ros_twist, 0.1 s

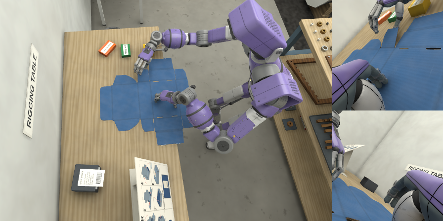R 622 -157 907, 39 62 -68, 37 58 73, 47, tips 14 15 124, 21 77 125, 4 77 125, -12 78 122. L 496 32 876, 1 2 -100, -82 58 0, 94, tips 15 8 124, 21 -101 125, 4 -100 124, -12 -102 122. Base. Camera 647 597 2108, -10 -38 -92, -99 12 6

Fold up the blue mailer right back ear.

right_twist: {linear: {x: -0.006, y: 0.109, z: 0.107}, angular: {x: -0.08, y: 0.09, z: -0.01}}
right_gripper: {position: 0.046}
right_thumb: {thumb_x: 0.000, thumb_y: 0.000, thumb_z: 0.000}
right_index: {index_x: 0.000, index_y: 0.000, index_z: 0.000}
right_middle: {middle_x: 0.000, middle_y: 0.000, middle_z: 0.000}
right_ring: {ring_x: 0.000, ring_y: 0.000, ring_z: 0.000}
left_twist: {linear: {x: 0.000, y: 0.000, z: 0.000}, angular: {x: 0.00, y: 0.00, z: 0.00}}
left_gripper: {position: 0.093}
left_thumb: {thumb_x: 0.000, thumb_y: 0.000, thumb_z: 0.000}
left_index: {index_x: 0.000, index_y: 0.000, index_z: 0.000}
left_middle: {middle_x: 0.000, middle_y: 0.000, middle_z: 0.000}
left_ring: {ring_x: 0.000, ring_y: 0.000, ring_z: 0.000}
cmd_vel: {linear: {x: 0.000, y: 0.000}, angular: {z: 0.00}}
